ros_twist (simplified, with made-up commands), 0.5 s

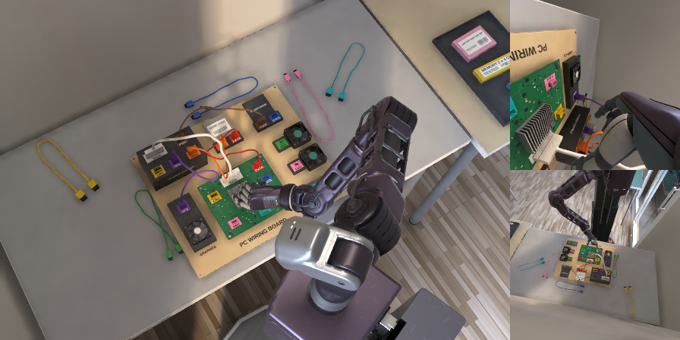R 374 -217 117, 80 -23 -56, 35 93 11, 45, tips 13 0 105, 13 78 105, 5 37 62, -8 34 55, -18 32 50. Base. Camera 33 258 1583, 23 -33 -92, -78 -63 3

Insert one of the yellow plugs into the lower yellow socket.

twist: {linear: {x: 0.000, y: 0.000, z: 0.057}, angular: {x: 0.00, y: 0.00, z: 0.00}}
gripper: {position: 0.046}
thumb: {thumb_x: 0.000, thumb_y: 0.000, thumb_z: 0.000}
index: {index_x: 0.000, index_y: 0.000, index_z: 0.000}
middle: {middle_x: 0.000, middle_y: 0.000, middle_z: 0.000}
ring: {ring_x: 0.000, ring_y: 0.000, ring_z: 0.000}
little: {little_x: 0.000, little_y: 0.000, little_z: 0.000}
cmd_vel: {linear: {x: 0.000, y: 0.000}, angular: {z: 0.000}}
